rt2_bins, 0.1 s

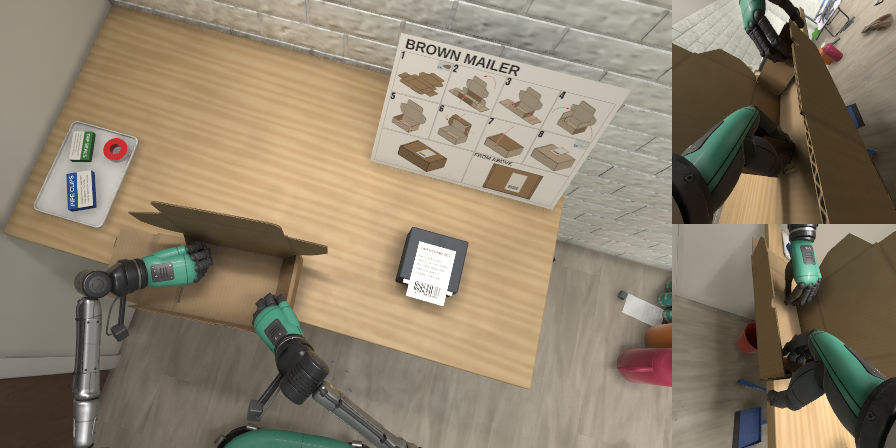R 530 52 904, 12 -10 -99, 60 80 -1, 60, tips 15 9 124, 21 85 126, 4 84 125, -13 87 121, -27 87 109. L 634 247 868, 40 -16 -90, -15 96 -23, 0, tips 12 -36 123, 21 -52 126, 4 -50 123, -12 -57 121, -27 -63 109. Base. Camera 504 -62 1874, 25 4 -97, 15 -99 0

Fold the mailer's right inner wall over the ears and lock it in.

0 130 126 127 131 133 150 56 128 128 128 128 128 128 128 128 128 128 129 128 128 129 128 128 128 128 128 128 128 255 128 128 128 128 128 128 128 128 128 128 128 128 128 128 128 128 128 128
